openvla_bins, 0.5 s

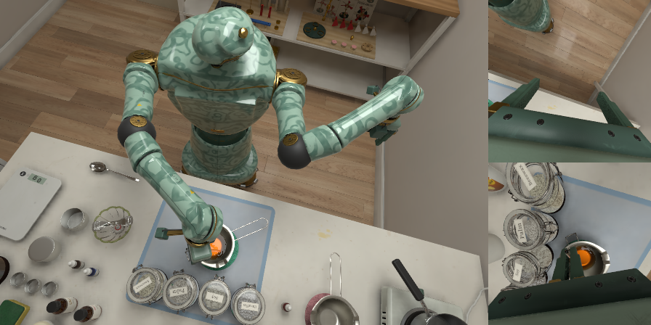R -143 244 730, -25 55 79, -30 -82 48, 5. L 368 -74 825, -9 44 90, 99 11 4, 110. Base. Camera 913, 9 -44 -89

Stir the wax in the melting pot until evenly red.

97 107 135 128 128 128 0 128 128 128 128 128 128 255 128 128 128
